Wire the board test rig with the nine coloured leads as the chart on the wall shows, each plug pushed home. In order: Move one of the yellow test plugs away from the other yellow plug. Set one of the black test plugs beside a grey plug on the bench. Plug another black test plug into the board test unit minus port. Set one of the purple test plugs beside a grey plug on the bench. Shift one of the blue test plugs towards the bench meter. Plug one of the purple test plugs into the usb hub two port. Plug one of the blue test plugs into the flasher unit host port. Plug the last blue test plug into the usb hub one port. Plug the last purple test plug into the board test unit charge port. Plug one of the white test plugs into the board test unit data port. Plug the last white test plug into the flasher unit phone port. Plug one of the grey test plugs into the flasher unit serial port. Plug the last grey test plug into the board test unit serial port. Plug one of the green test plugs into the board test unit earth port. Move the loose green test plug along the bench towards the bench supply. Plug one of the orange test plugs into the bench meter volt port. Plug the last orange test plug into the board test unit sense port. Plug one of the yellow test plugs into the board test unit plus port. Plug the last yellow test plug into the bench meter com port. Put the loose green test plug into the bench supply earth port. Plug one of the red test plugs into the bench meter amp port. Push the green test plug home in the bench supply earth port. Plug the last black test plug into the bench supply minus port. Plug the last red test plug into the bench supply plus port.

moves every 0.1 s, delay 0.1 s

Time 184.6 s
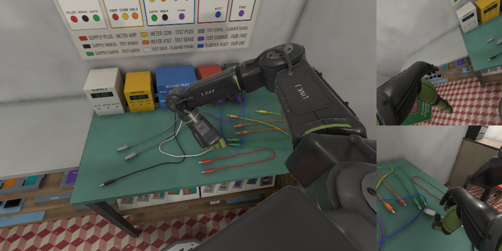C550 R526635345538590523553500415014t518526606i517567608m507544574r490541566l478539559e555556340 L391579257500600500550500413096t515512623i521394624m504394625r487393622l472396602e383553165 E471549

hold
hold
R504507502
R508514505500501500500
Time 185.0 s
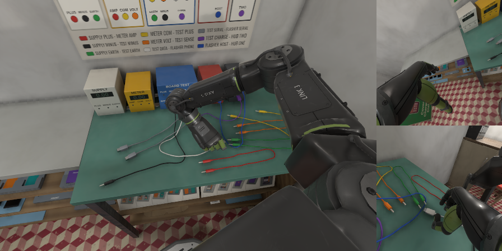C550 R526636345537590523553500415014t518526606i517567608m507544574r490541566l478539559e555557340 L391579257500600500550500413096t515512623i521394624m504394625r487393622l472396602e384553165 E471550

R509516505
R508515504
R505513502
R503509500
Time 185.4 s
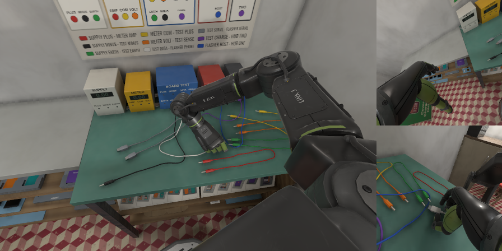C550 R529643347538590523552499415014t518526606i517567608m507544574r490541566l478539559e555560340 L391579257500600500550500413096t515512623i521394624m504394625r487393622l472396602e383553165 E471549

R502506500501500501500
R501505500
hold
hold
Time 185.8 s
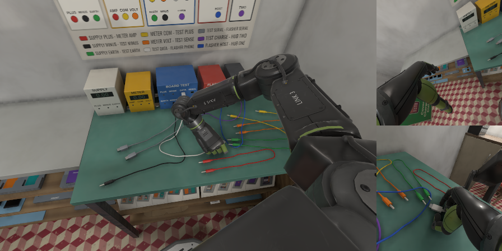C550 R530645347537590523552500415014t518527606i518567607m507544574r490541566l478539559e555562340 L391579257500600500550500413096t515512623i521394624m504394625r487393622l472396602e384553166 E471549

hold
Rt499505500i500495500
hold
hold
R502502499i500496501
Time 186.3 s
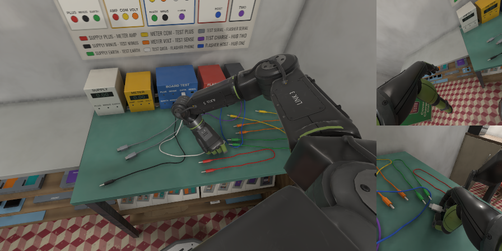C550 R530645347537590523552501415009t518530606i518564607m507544574r490541566l478539559e555562340 L391579257500600500550500413096t515512623i521394624m504394625r487393622l472396602e384553166 E471550

R502502499i500496501
Rt499498501i500496501
Rt500496500i501495500
Rt500499500i500499500
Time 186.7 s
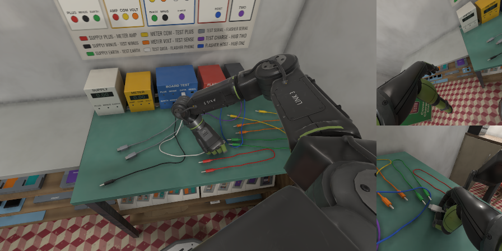C550 R530645347537590523552500415006t518531606i518560608m507544574r490541566l478539559e555562340 L391579257500600500550500413096t515512623i521394624m504394625r487393622l472396602e383553166 E471550

Rt500508497i501493496m500500499r500500498l501500499
Rt501517493i502488492m500500497r500500497l501500498
Rt502521490i504483489
Rm500500497r500500497l501500497
